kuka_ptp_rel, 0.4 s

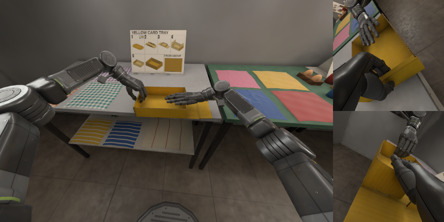R joints 77 19 -58 52 121 -74 -67, 595 -19 835, -15 46 -87, 5 89 46, 26, tips 49 106 74, 26 141 100, 4 153 102, -18 145 97, -40 123 85. L joints 104 38 -94 58 128 -78 -72, 606 218 883, 0 0 -100, -2 100 0, 4, tips 16 -42 122, 21 -61 124, 4 -61 124, -12 -61 121, -27 -61 109. Torso joints 183. Base. Head 6 36. Camera 162 10 1267, 70 9 -71, 10 -99 -2

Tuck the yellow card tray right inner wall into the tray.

R: PTP_REL {A1 -0.03, A2 0.07, A3 -0.01, A4 0.19, A5 -0.02, A6 0.07, A7 0.08}
R: GRIP(27.3)
R: SET_thumb({thumb_x 1.8, thumb_y -0.8, thumb_z 0.2})
R: SET_index({index_x -0.3, index_y 0.1, index_z -0.1})
L: PTP_REL {A1 0.10, A2 0.07, A3 0.07, A4 0.12, A5 -0.04, A6 -0.08, A7 0.13}
L: GRIP(0.0)
L: SET_thumb({thumb_x 0.5, thumb_y -1.7, thumb_z -1.0})
L: SET_index({index_x 0.0, index_y 3.4, index_z -1.3})
L: SET_middle({middle_x -0.2, middle_y 2.7, middle_z -0.4})
L: SET_ring({ring_x -0.1, ring_y 1.2, ring_z -0.1})
L: SET_little({little_x 0.0, little_y 1.7, little_z -1.0})
